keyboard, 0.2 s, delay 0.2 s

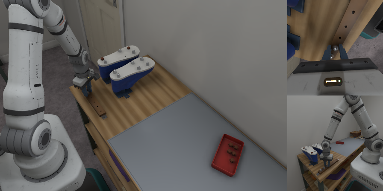R -279 780 754, 0 100 0, -41 0 -91, 26. Base. Camera 810, 1 73 69, 100 -2 0

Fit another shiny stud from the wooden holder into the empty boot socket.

> x26
